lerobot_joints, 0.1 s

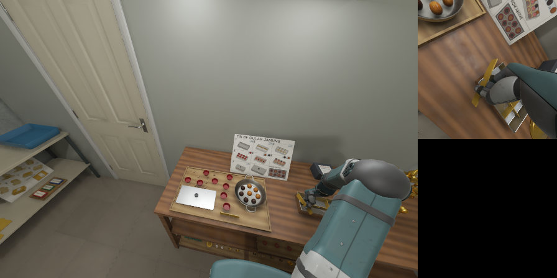R joints 32 47 95 30 -41, 493 -280 117, -50 -16 -85, 85 9 -52, 0, tips 37 51 119, 21 47 121, 6 40 64. Torso joints 747. Base. Camera 24 191 890, 76 16 -63, 21 -98 0
{"j1.pos": 31.7, "j2.pos": 47.4, "j3.pos": 95.1, "j4.pos": 30.1, "j5.pos": -41.3, "grip.pos": 0, "thumb_x.pos": 36.6, "thumb_y.pos": 50.8, "thumb_z.pos": 118.9, "index_x.pos": 21.5, "index_y.pos": 46.5, "index_z.pos": 121.0, "middle_x.pos": 5.8, "middle_y.pos": 40.1, "middle_z.pos": 63.8, "t1.pos": 746.7, "forward.pos": 0.0, "left.pos": 0.0, "turn_left.pos": 0.0}

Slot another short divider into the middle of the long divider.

{"j1.pos": 36.2, "j2.pos": 55.4, "j3.pos": 79.0, "j4.pos": 39.7, "j5.pos": -34.7, "grip.pos": 0, "thumb_x.pos": 30.6, "thumb_y.pos": 50.2, "thumb_z.pos": 120.1, "index_x.pos": 21.4, "index_y.pos": 45.4, "index_z.pos": 120.4, "middle_x.pos": 5.5, "middle_y.pos": 40.7, "middle_z.pos": 64.4, "t1.pos": 746.7, "forward.pos": 0.0, "left.pos": 0.0, "turn_left.pos": 0.0}
